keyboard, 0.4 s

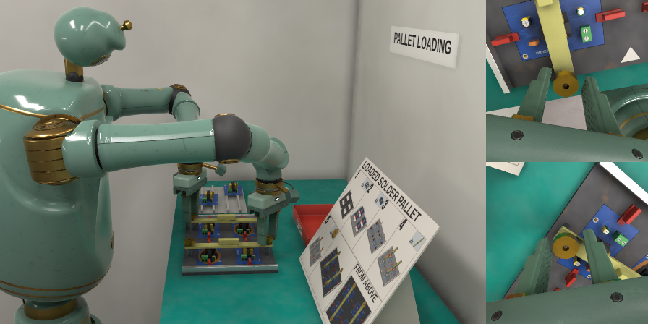R 66 556 1249, 0 100 0, -62 0 -78, 34. L -136 555 1395, 0 100 -1, -36 -1 -93, 34. Base. Camera 611, 0 28 96, 100 -1 0

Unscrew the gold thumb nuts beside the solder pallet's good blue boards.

R> e48 L> e48
